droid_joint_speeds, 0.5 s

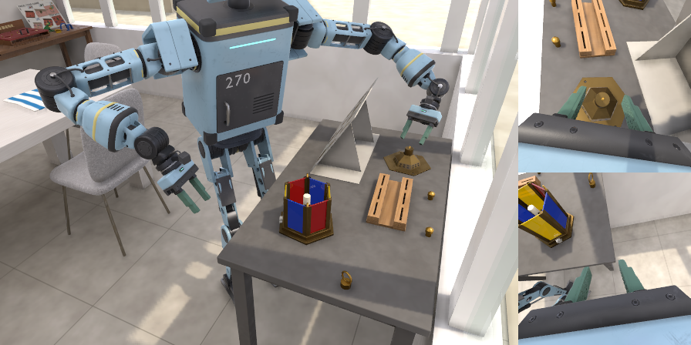R joints 36 89 -50 127 -113 34 8, 382 -347 175, 47 35 -81, 59 -81 -1, 50. L joints 74 75 -94 64 -35 67 -113, 399 522 110, 15 -65 -74, -97 -22 0, 65. Torso joints 497. Base. Camera 1179 -611 806, -72 42 -55, 52 85 -4

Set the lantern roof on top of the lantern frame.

[0.00, 0.00, 0.00, 0.00, 0.00, 0.00, 0.00, 0.55, -0.15, -0.13, 0.01, -0.15, 0.09, -0.06, -0.13, 0.41, 0.000, 0.000, 0.000, 0.000]
